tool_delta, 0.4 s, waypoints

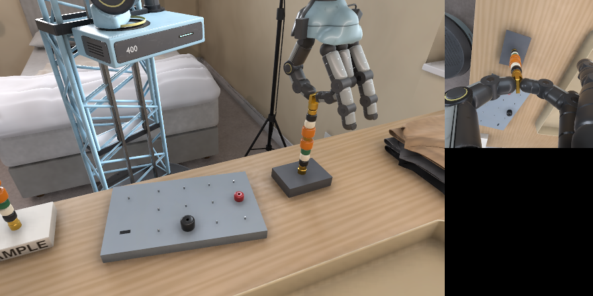R 178 253 541, 3 100 -6, 57 -7 -82, 4, tips 0 -16 158, 30 98 176, 0 11 160, -30 98 176. Camera 466, -1 56 83, 100 2 0

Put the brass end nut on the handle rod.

R499504496500500500525t500485500i500518489m500513500r500518489
